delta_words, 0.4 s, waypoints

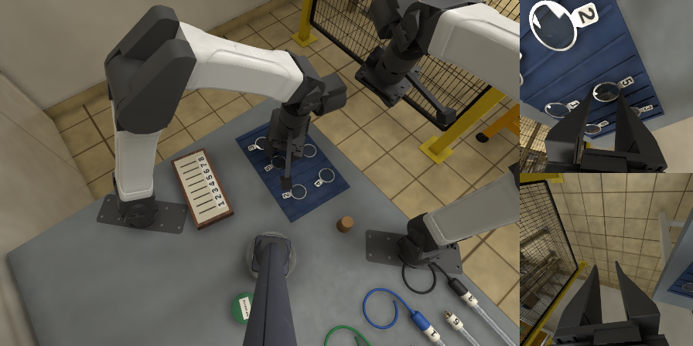R 298 500 422, 15 92 36, -66 37 -66, 26. L 47 606 328, -6 99 16, -97 -9 22, 37. Camera 624, 0 90 43, 100 0 0

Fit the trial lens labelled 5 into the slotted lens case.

R right 0 tipaway 0 L right 5 up 27 away 3 tipaway 1 tipright 1 close 1
